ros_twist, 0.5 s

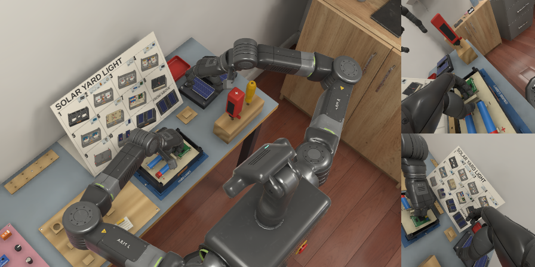R 446 -281 1045, -1 0 -100, 91 42 0, 66, tips 15 6 124, 24 88 125, 6 88 125, -10 40 66, -21 40 59. L 411 -103 880, 0 0 -100, 0 100 0, 14, tips 15 -32 125, 24 -61 125, 6 -60 125, -10 -40 66, -21 -39 60. Base. Camera -116 462 2347, 30 -41 -86, -73 -68 6

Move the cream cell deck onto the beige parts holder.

right_twist: {linear: {x: -0.001, y: 0.000, z: 0.000}, angular: {x: 0.00, y: 0.00, z: 0.00}}
right_gripper: {position: 0.067}
right_thumb: {thumb_x: 0.000, thumb_y: 0.000, thumb_z: 0.000}
right_index: {index_x: 0.000, index_y: 0.000, index_z: 0.000}
right_middle: {middle_x: 0.000, middle_y: 0.000, middle_z: 0.000}
right_ring: {ring_x: 0.000, ring_y: 0.000, ring_z: 0.000}
right_little: {little_x: 0.000, little_y: 0.000, little_z: 0.000}
left_twist: {linear: {x: -0.001, y: 0.000, z: -0.001}, angular: {x: 0.00, y: 0.00, z: 0.00}}
left_gripper: {position: 0.005}
left_thumb: {thumb_x: 0.000, thumb_y: -0.012, thumb_z: 0.000}
left_index: {index_x: 0.000, index_y: 0.007, index_z: 0.001}
left_middle: {middle_x: 0.000, middle_y: 0.010, middle_z: 0.001}
left_ring: {ring_x: 0.000, ring_y: 0.000, ring_z: 0.000}
left_little: {little_x: 0.000, little_y: 0.000, little_z: 0.000}
cmd_vel: {linear: {x: 0.000, y: 0.000}, angular: {z: 0.000}}
